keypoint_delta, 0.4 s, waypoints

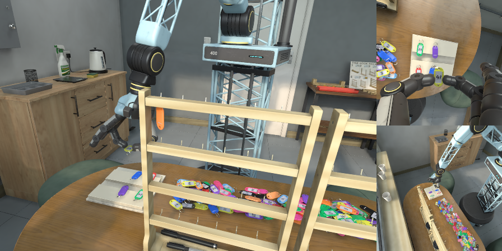R -174 344 649, -20 97 -12, -97 -18 15, 15, tips 0 -21 158, 30 102 173, 0 17 160, -30 109 169. Camera 1227, 1 37 93, 100 -4 0

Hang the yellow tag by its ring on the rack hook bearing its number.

R576470470487481443515487438t500503499i500498500m500495498r500495503
